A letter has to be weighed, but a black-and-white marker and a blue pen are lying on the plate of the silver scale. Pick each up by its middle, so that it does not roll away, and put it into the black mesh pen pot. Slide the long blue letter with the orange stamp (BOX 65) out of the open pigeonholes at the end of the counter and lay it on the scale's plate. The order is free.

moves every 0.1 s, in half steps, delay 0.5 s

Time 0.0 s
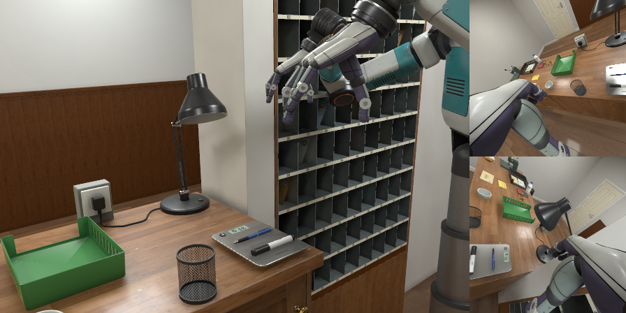C516 R539539531500600500401500514093t515490622i521603619m504605623r487605619l472601598e591538590 L537531402500600500599500486093t515510622i521397619m504395623r487394619l472399598e623531377

hold
Lm500501500
Li498500500m500515501r500508502l500502501
Li496500500m500539494r500536501l501519507
Li495500500m501558477r501558485l504543503
Lm502552466r503562465l509561482
Lm502531470r504540461l509550468
Li499500500r503518471l507527470
Lm501504493l503508483
Lr500501494
R506514496494500498500t500504500i500497501m500496500r500496500l500498501e507502511 L498512512503504499500t500496500i500503501l501501497
R515536488486500497500t500507500i500494502m500493500r500493500l500495503e520506528 L492534529504510499500t500492500i500506502r500500498
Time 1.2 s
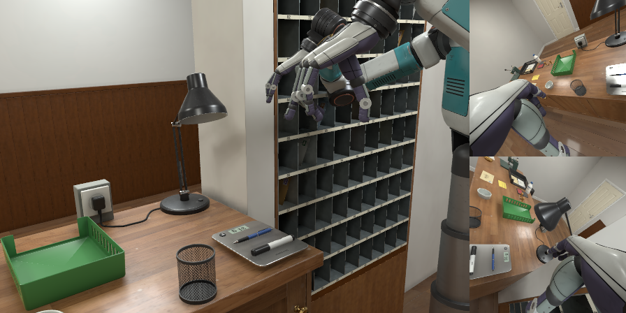C516 R539539531500600500401500514093t515490622i521603619m504605623r487605619l472601598e591538590 L537531402500600500599500486071t515510622i517397619m505451605r488451608l475440603e623531377

R524560481478500497500t500510500i500491503m500490500r500490500l500493504e533516539 L486554548505516498500t500490500i500509503
R530576474470500494500t500511500i500490503m500489500r500490500l500494503e548540533 L482568559506520496500t500489500i499510503
R533586473467498493500t500511500i500489502m500489500r500489500l501493503e562562523 L479576567508522494500t500490496i499510497
R535590472468500495500t500511500i500489501m500489500r500489500l501492503e571568520 L478578569510524495500t500488489i499511491
R536592474467500497500t500510500i500489501m500489500r500489500l501491503e580570513 L478578569510524497500t500490487i501511485
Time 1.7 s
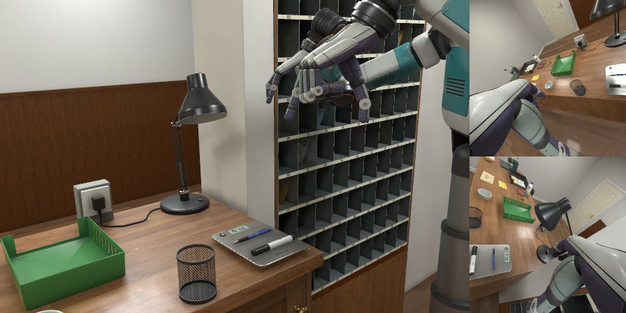C516 R539539531500600499401500514093t515490622i521603619m504605623r487605619l472601598e591538591 L536531403500600500599500486065t515510622i516397619m506464587r491468579l481467572e623531377

R538592477469500498500t500507500i500490500m500488500r500489500l500490503e588572507 L478576571510524497500t501491488i502510486
R539592480471502498500t500506500i500489500m500488500r500489500l500491502 L478576571510524497500t501492492i502510491
R540592482471504498500t500505500i500490500m500489500r500489500l500491502 L478576571510524497500t501491495i501509497
R541594487473504499500t500506500i500495500m500495500r500495500l500491501 L478578571508524496500t500495497i500503499
R542594489475504500500t500507500i500495500m500496500r500496500l500493501 L475576572508524496500t500496498i500503500
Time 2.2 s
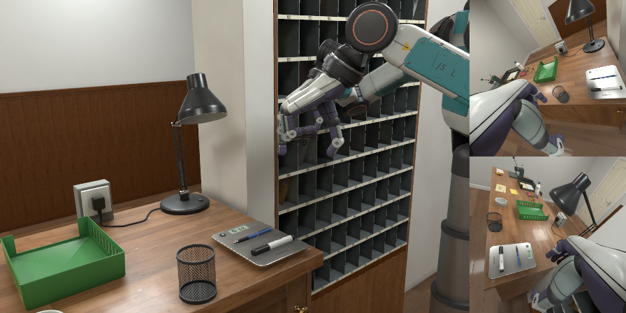C516 R547561523505596473401509512066t515507622i521588623m504588623r488589620l472591604e605550598 L531551420506600507594497467039t515492618i515413619m507464587r491468578l481468571e619539381

R544592494478504503500t500508500 L475576572510522495500t500498500i500503499m500500499
R545592499480506504500t500500499i500496499m500497499 L475574572510522495500t501493499i502509498m500501497r500501496l501500497
R547592504484506503500t501512497i500491499m500495499 L476574570508522496500t500499500i500501500m500499500r500500499l501500500
R548592508488506504500t500502500i500501500m499500500e575508503 L475574572507522498500t501495498i501504499m500500499r500501498l501500499
R549590513490506505500t500508499i500499500m500499500e570506499 L475574572508520496500t500502500i499496501m500499502r500500502l501499502
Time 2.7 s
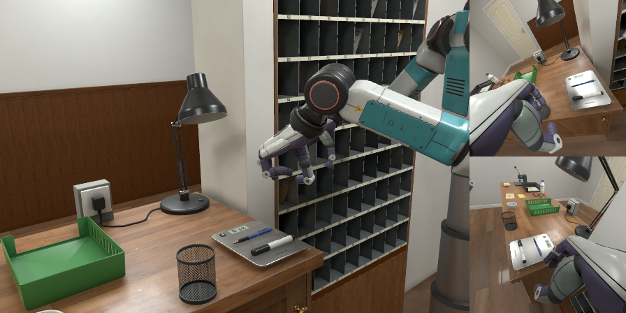C516 R558586516506585447402514511040t515517622i521573623m504572623r488573620l472577607e630566601 L525572439512598513584497445019t516479605i517427605m507464587r491468578l481468571e611550392

R547590516492506504500t499498501i500505500m500503500e566506493 L475574572508520496500r500500501
R547588518495506502500i500502500e558504491 L485576562505516498500
R548588521 L502576549503510499500
R548588521 L512566534
R548586521502500501500 L515548518
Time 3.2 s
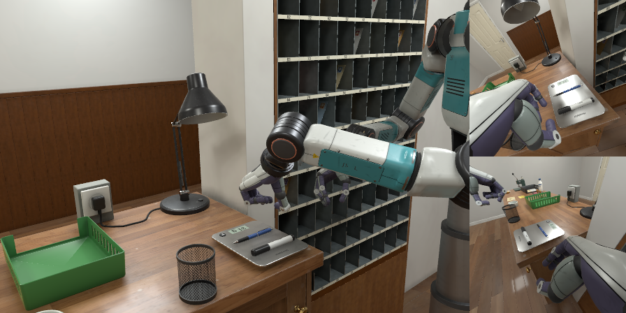C516 R569609515502575434402514513026t516526621i521566622m504568622r488571620l472572608e653571602 L519591457519597517571498430012t517475604i518432604m507464586r491469577l482468569e601559408

R544582519503498499500t500499500 L512528508
R538578517504498495500
R531564515504498495500 L502502501
R522544510501498496500
R513526506501498498500
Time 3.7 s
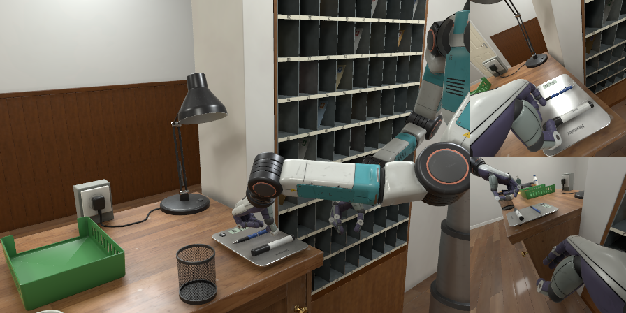C516 R583636521497572430402512516029t515526622i521570623m504570622r488571620l472572608e668572600 L517613475525595518560500420015t517476604i517429605m507464587r491469578l482467570e595564423

hold
L500498500
R500498500
hold
hold
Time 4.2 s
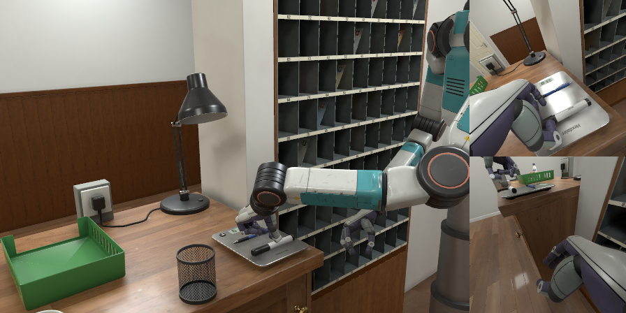C516 R593655525500573432402514515030t515525622i521570623m504571622r488571620l472572608e671573597 L518617476525595518560500420015t517476604i517429605m507464587r491469578l482467570e596565424

L511512510
L523526520
L524534521
L518534517
L510534508
L502528501
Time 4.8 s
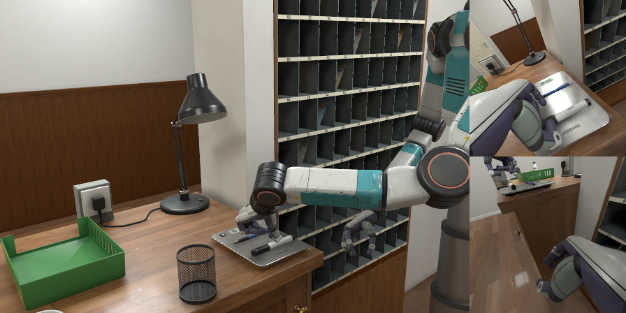C516 R593656525501573432402514514030t515525622i521570623m504571622r488571620l472572608e670573597 L518617476525595518560500420015t517476604i517429605m507464587r491469578l482467570e596565424

L500522500
L499518502
L503516499
Lt500497500i500503500
Lt501495500i501505500l500500501
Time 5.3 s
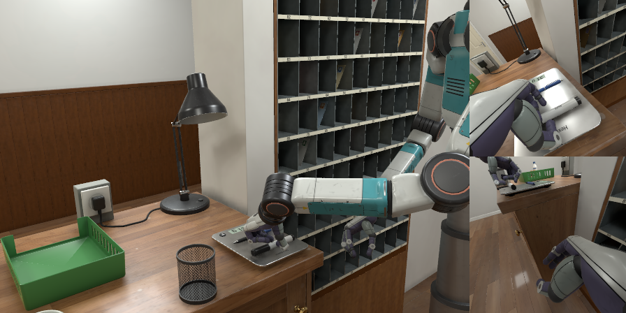C516 R593656525501573432402514514030t515525622i521570623m504571622r488571620l472572608e670573597 L523625480525595518560500420015t517476604i517429605m507464587r491469578l482467570e600569426

hold
Li500505500
Lt500498500i500505500
Li501505499m499499503
Lt500498500i501505499
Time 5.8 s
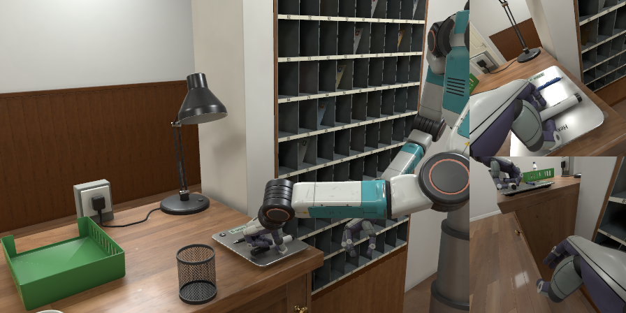C516 R593656525501573432402514514030t515525622i521570623m504571622r488571620l472572608e670573597 L522628481523595519560501420014t517476604i517429605m507464584r492469577l482468570e599569428

Lt500497500i501505499
Lt500496500i501505499
Lt500501500i500501500
Lt500498498i500502498m500500502r500500501l501500499
Lt500496498i500504498m500501498r500501496l502501496
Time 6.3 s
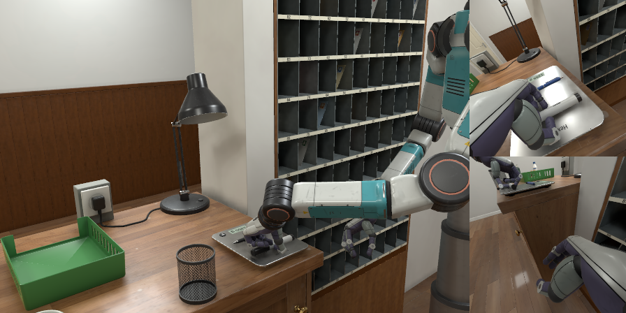C516 R593656525501573432402514514030t515525622i521570623m504571622r488571620l472572608e670573597 L522628481523596518560501420005t518470604i518437605m507465583r492469576l481468570e599569428

Lm500502496
Li501504498m500501496r500501496l502500496
Lm500501496r500501496l502500496
Lm500501496r500501496l502500496
Lm500501496r500501496l501500496
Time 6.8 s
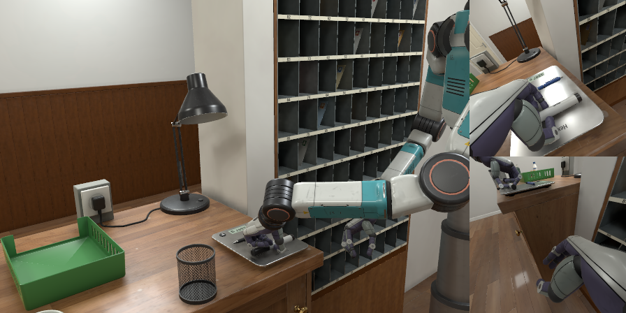C516 R593656525501573432402514514030t515525622i521570623m504571622r488571620l472572608e670573597 L522628480523596518560501420002t518470604i519440604m506465583r492469576l481468570e599569428

L503502499m500501496r500501496l501500497
L503492499
L503474499
L501452498r499499498l501500499
L494438492499502504500t499500499i500504499m500500502r499499499l501500501
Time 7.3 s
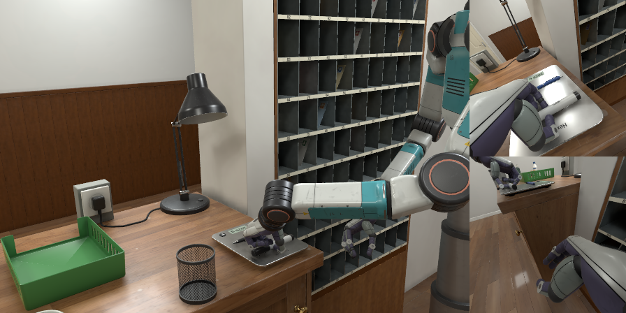C516 R593656525501573432402514514030t515525622i521570623m504571622r488571620l472572608e670573597 L522628480524595518560500420000t518467604i519440604m506466578r492471571l482469564e599569428

L484428480494504513500m500499503r499499501l501500502
L471428469488504521500t500500499m500499504r500499502l501500503
L462442457483504526500i501504498
L457452453481506530500
L456452455481506530500
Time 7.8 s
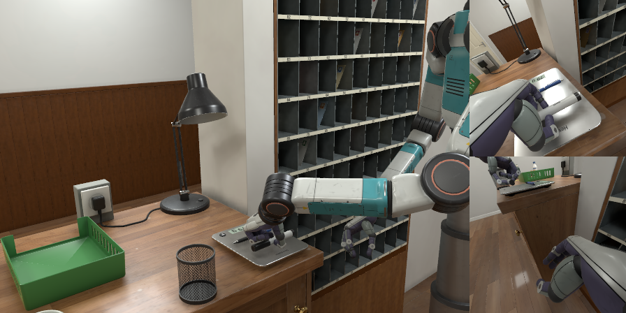C516 R593656525501573432402514514030t515525622i521570623m504571622r488571620l472572608e670573597 L523623480525595518560500420000t518467604i519440604m507467573r492472567l482469560e600568425

L457450458481502531500
L459452460481502531500m500500501r499500501l501499502
L460454463481502531500
L459454465481500531500
L459458467481500531500
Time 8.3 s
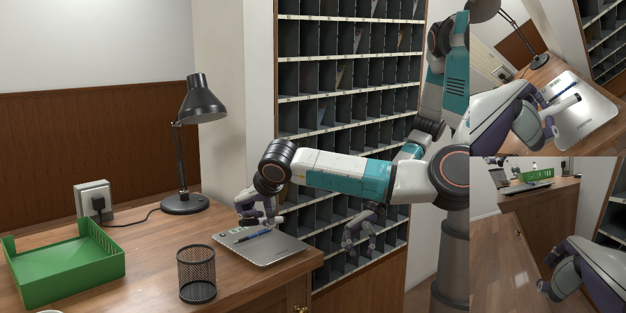C516 R593656525501573432402514514030t515525622i521570623m504571622r488571620l472572608e670573597 L514606470505600506557502418000t518468604i519440605m507467577r492470569l483469562e598563417

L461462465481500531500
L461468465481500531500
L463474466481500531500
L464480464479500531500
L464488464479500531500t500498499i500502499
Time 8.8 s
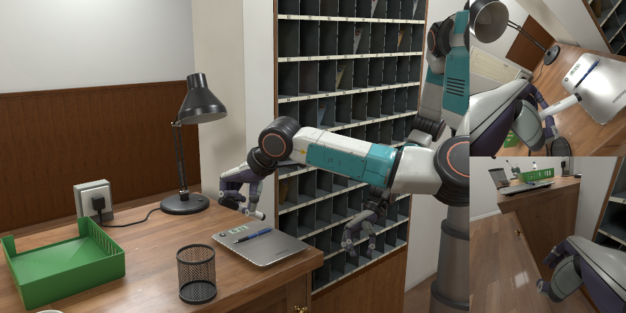C516 R593656525501573432402514514030t515525622i521570623m504571622r488571620l472572608e670573597 L501593459476596488555503416000t518468604i519440605m507467578r492470570l482469563e597558412

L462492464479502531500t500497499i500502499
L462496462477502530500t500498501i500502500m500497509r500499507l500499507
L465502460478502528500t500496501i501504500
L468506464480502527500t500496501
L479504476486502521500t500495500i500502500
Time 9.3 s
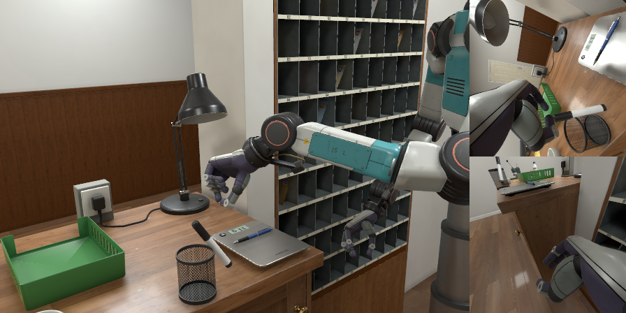C516 R593656525501573432402514514030t515525622i521570623m504571622r488571620l472572608e670573597 L489585449450581471554503416000t518467603i519443603m507467578r492470571l482469563e597556409

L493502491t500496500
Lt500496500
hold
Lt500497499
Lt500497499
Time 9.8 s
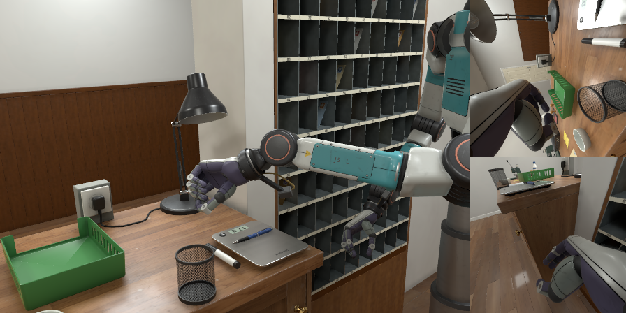C516 R593656525501573432402514514030t515525622i521570623m504571622r488571620l472572608e670573597 L478583438430558458551501414000t518463604i520447603m507464586r492469577l482468570e599557408

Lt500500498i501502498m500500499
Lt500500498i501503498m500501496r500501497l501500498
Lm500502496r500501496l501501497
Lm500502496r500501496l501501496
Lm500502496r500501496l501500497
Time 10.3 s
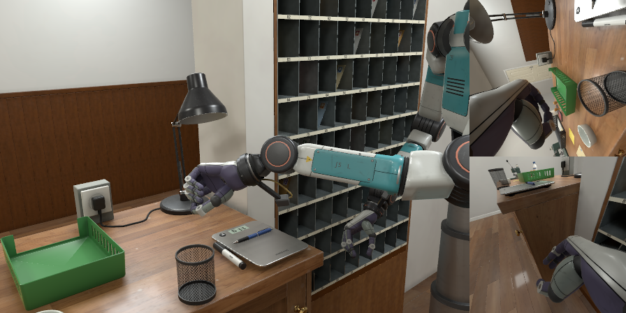C516 R593656525501573432402514514030t515525622i521570623m504571622r488571620l472572608e670573597 L477584437427554457551501414000t518459605i520447603m507464587r492469578l482468570e599558408

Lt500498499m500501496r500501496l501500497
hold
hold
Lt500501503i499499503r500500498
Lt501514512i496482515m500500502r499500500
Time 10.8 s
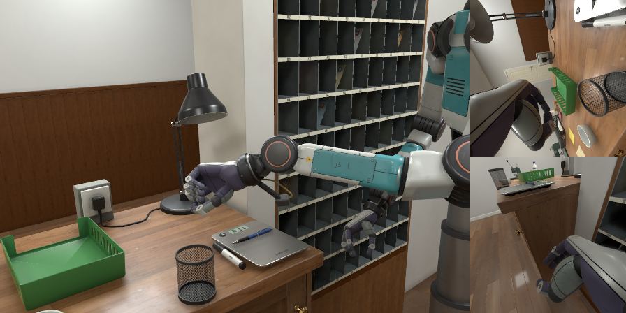C516 R593656525501573432402514514030t515525622i521570623m504571622r488571620l472572608e670573597 L477584437427554458551501414000t517460603i520448602m507465583r492470575l482469567e599558408

Lt499532518i495462518m500499505r499499502l500499502
Lt497543515i496453512m500499505r500499503l500500504
Lt500534508i499467503m499498506r500498506l500499506
Lt501522501r500499503
Lt501511499i500494498r500499503
Lt498505499m500499501l500499502
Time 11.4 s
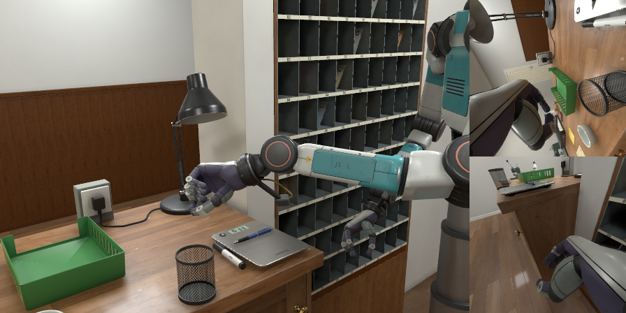C516 R593656525501573432402514514030t515525622i521570623m504571622r488571620l472572608e670573597 L477584437427554458551501414000t518466611i518440612m507466580r492471572l483469564e599558408

Lt498500500i500499500
L503502503505494498500t498495500i500503501
L506506508511488493500t499491500i500507502
L507508515517482489500t500489500i500509503
L509508518519476488500t500489500
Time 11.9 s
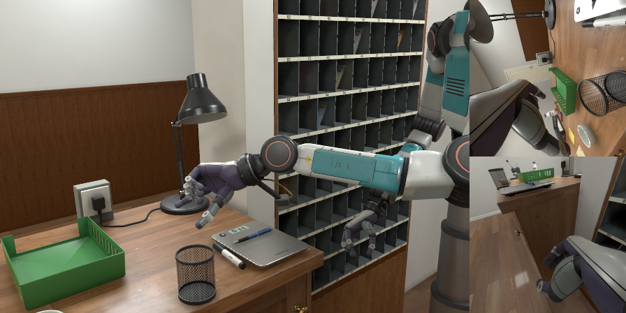C516 R593656525501573432402514514030t515525622i521570623m504571622r488571620l472572608e670573597 L477584437427554458551501414063t517509622i515398619m506464587r492469578l482468570e599558408

L511510518520474486500t500489500i500505502
L510510520522474486500t500489500i500506501
L509506522521474488500t500491500i500509502
L511506523521474488500t500494500i500511501
L511504523522474486500t500495500i500509501
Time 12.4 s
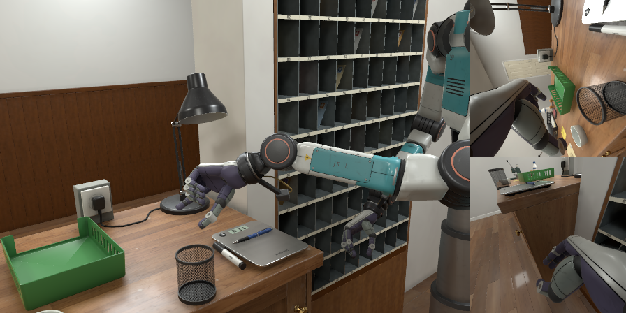C516 R593656525501573432402514514030t515525622i521570623m504571622r488571620l472572608e670573597 L478585439435562456560505420051t515500622i515405621m506464587r492468578l482468570e599560412

L510504525522476486500i500509500
L510502525520476486500t500496500i499510500
L510502525522474486500t500495500i499510500
L510502525521474488500t500494500i500510500
L512504527521474488500t500493500i500506500
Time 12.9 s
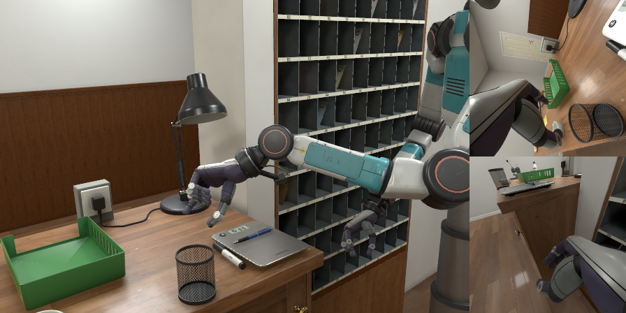C516 R593656525501573432402514514030t515525622i521570623m504571622r488571620l472572608e670573597 L481588444453577456577511437033t515487622i516415623m506464587r492468578l482468570e598566424

L512500527522474486500t500493500i501506500
L512500527522476486500t500492500
L512500525520476486500t500495500i500503500
L512502527520474486500t500495500e489496526
L512500527521474488500t500496498i500505499m500500499r500501499l501500500e487492513
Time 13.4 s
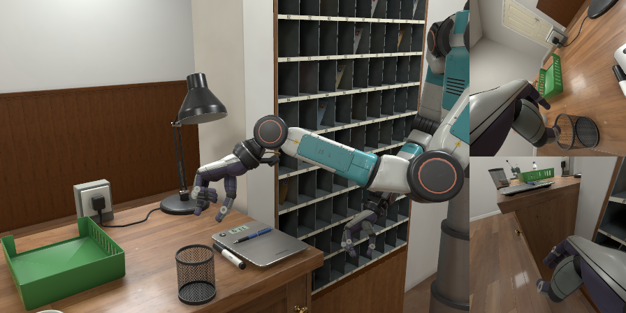C516 R593656525501573432402514514030t515525622i521570623m504571622r488571620l472572608e670573597 L485590452475591466592511462017t515479622i515431623m506464587r492468578l482468570e595568434

L512502525521474488500t500498500i500501500m501500500e488490504
L510504525522476486500t500499500m501500500e487490502
L510504525522476486500i500498500m500500501l500500501e488492511
L511504523522474486500r499500500e490494511
L511506523522474486500e490492505
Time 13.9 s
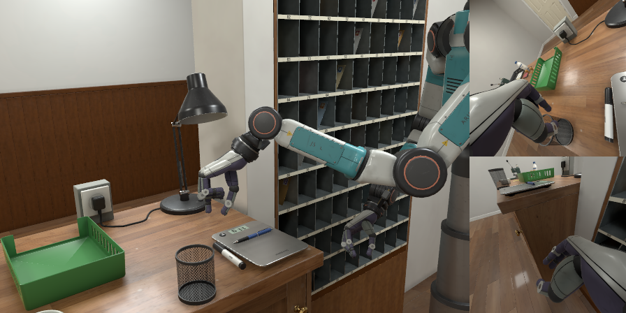C516 R593656525501573432402514514030t515525622i521570623m504571622r488571620l472572608e670573597 L489591460494598481599503487006t515471622i515436623m506464587r492468578l482468570e592568444

L510508520522474486500e491492497
L509508518521474488500e492492497
L509512516519474488500e496496505
L509516516520474486500e496496505
L508520513520474486500e496496499
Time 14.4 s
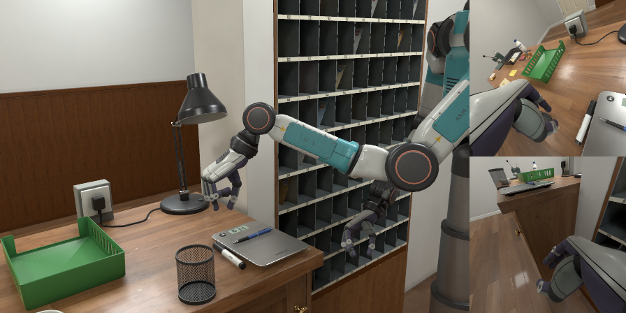C516 R593656525501573432402514514030t515525622i521570623m504571622r488571620l472572608e670573597 L493592468509600502599491511004t515469622i516436622m506464587r491469578l482468570e589566446

L506522506519474488500e497498501
L505526504519474488500e500500500
L506532502520474486500e500500494
L503540497519474488500e501500496
L502550494517476489500e502500494
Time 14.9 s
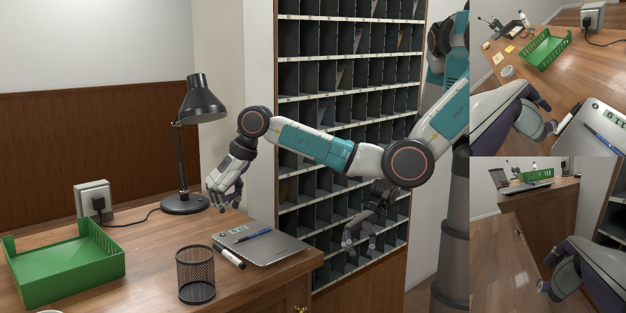C516 R593656525501573432402514514030t515525622i521570623m504571622r488571620l472572608e670573597 L496596474518595525591474531004t515469622i516436622m506464587r491469579l482468571e587564446

L501560496511484493500e501500492
L499566496505492498500e501502496
L499556497e501502504
L498542499e498502506
L498522499
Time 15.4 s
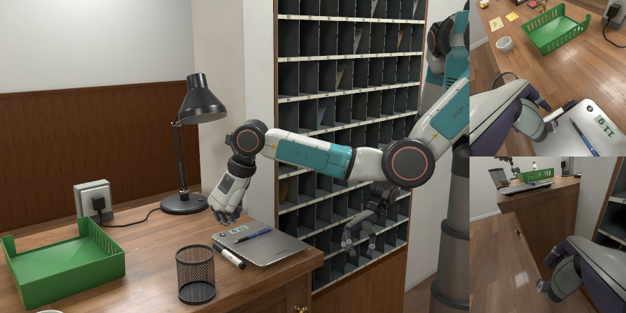C516 R593656525501573432402514514030t515525622i521570623m504571622r488571620l472572608e670573597 L497605475520586546577457546004t515469622i516436622m506464587r491469579l482468571e587564446

L501508498
hold
hold
hold
hold
